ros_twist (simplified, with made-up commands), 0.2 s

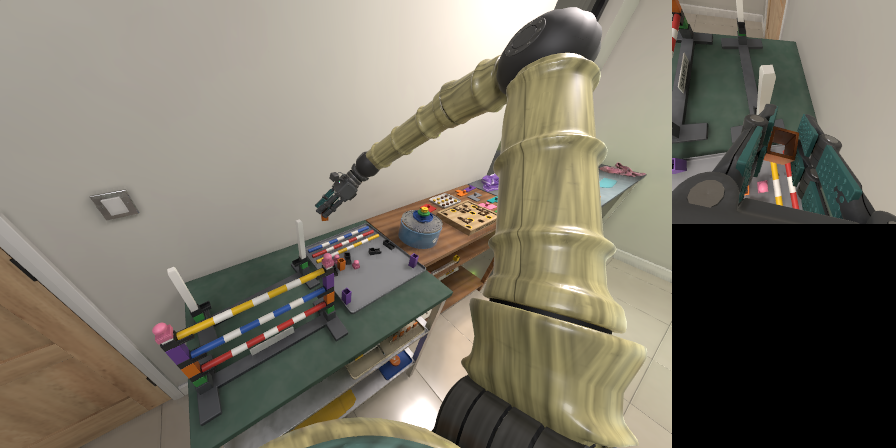R 779 -374 304, 26 65 -71, 93 -36 1, 26. Base. Camera 127 -46 744, 71 -42 -57, -51 -86 0

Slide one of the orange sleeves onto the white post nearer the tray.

twist: {linear: {x: -0.001, y: 0.167, z: 0.113}, angular: {x: -0.01, y: 0.04, z: 0.74}}
gripper: {position: 0.018}
cmd_vel: {linear: {x: 0.000, y: 0.000}, angular: {z: 0.00}}
